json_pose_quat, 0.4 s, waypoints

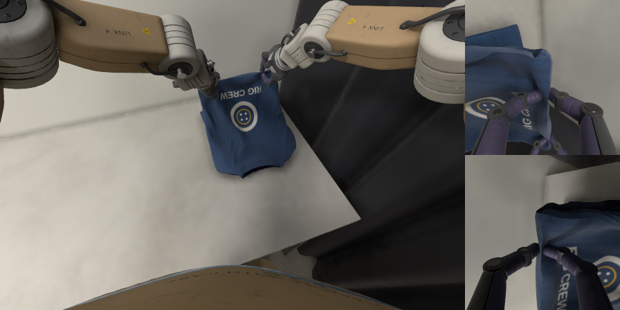R 697 -104 242, 69 23 -69, -65 -21 -73, 1, tips 0 -10 144, 0 7 143. L 640 57 239, 75 -10 -65, 65 21 73, 2, tips 0 12 145, 0 -7 142. Base. Head 0 54. Camera 93 0 614, 58 0 -82, 0 -100 0
{"right": {"position": [0.697, -0.104, 0.242], "rotation": [0.322, -0.743, 0.540, -0.232], "gripper": 0.001, "thumb": [0.000, -0.010, 0.144], "index": [0.000, 0.007, 0.143]}, "left": {"position": [0.640, 0.057, 0.239], "rotation": [0.353, 0.588, 0.692, 0.226], "gripper": 0.002, "thumb": [0.000, 0.012, 0.145], "index": [0.000, -0.007, 0.142]}, "base": [0.000, 0.000, 0.000], "head": [-0.001, 0.948]}

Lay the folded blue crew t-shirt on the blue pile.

{"right": {"position": [0.705, -0.101, 0.234], "rotation": [0.328, -0.737, 0.539, -0.242], "gripper": 0.000, "thumb": [0.000, 0.016, 0.128], "index": [0.000, -0.027, 0.119]}, "left": {"position": [0.648, 0.060, 0.230], "rotation": [0.359, 0.587, 0.686, 0.237], "gripper": 0.000, "thumb": [0.000, -0.016, 0.129], "index": [0.000, 0.025, 0.120]}}
